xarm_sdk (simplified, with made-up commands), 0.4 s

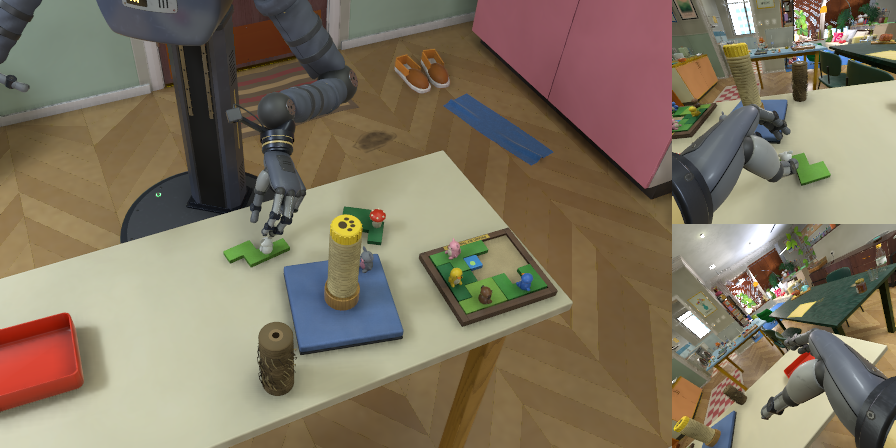R 565 -79 331, 31 90 -30, 95 -30 9, 96, tips 15 -12 123, 21 106 124, 4 106 125, -13 107 122, -28 104 102. L 496 346 81, 54 -24 -81, -65 -72 -22, 40, tips 15 -19 124, 24 -74 125, 6 -75 126, -10 -40 66, -22 -39 59. Base. Camera 1342 635 1022, -68 -12 -73, -21 98 4
right.set_servo_cartesian([565.0, -79.4, 330.8, 163.7, -71.5, 88.2])
right.set_gripper_position(850)
right.move_thumb(14.9, -12.0, 123.1)
right.move_index(21.1, 105.6, 124.2)
right.move_middle(3.9, 106.3, 125.3)
right.move_ring(-12.6, 106.7, 121.6)
right.move_little(-28.2, 104.4, 102.2)
left.set_servo_cartesian([496.2, 346.2, 80.7, -164.4, -33.3, -50.7])
left.set_gripper_position(354)
left.move_thumb(15.0, -19.4, 124.3)
left.move_index(23.8, -74.3, 125.5)
left.move_middle(5.8, -74.5, 125.6)
left.move_ring(-9.7, -40.1, 66.2)
left.move_little(-21.6, -39.4, 59.5)
base.move(0.0, 0.0, 0.0)

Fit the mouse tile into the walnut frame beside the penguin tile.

right.set_servo_cartesian([565.0, -79.1, 330.8, 163.7, -71.5, 88.2])
left.set_servo_cartesian([500.4, 352.3, 48.1, -164.8, -33.6, -50.4])
left.set_gripper_position(299)
left.move_thumb(15.0, -25.4, 123.3)
left.move_index(23.8, -71.3, 124.5)
left.move_middle(5.8, -71.5, 124.6)
left.move_ring(-9.8, -40.4, 65.5)
left.move_little(-21.1, -39.5, 58.9)
